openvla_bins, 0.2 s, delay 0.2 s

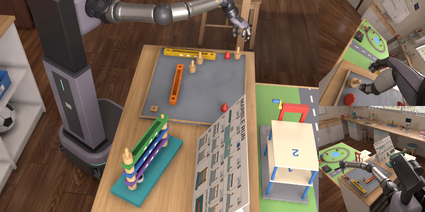R 383 -329 1735, 3 70 71, 83 38 -41, 44, tips 13 11 105, 19 68 105, 5 67 105, -9 34 56. Base. Camera 1961, -3 -70 -71

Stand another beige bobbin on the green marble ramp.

128 128 128 128 128 128 140 128 128 128 128 128 128 128 128 128 128 128 128 128 128 128
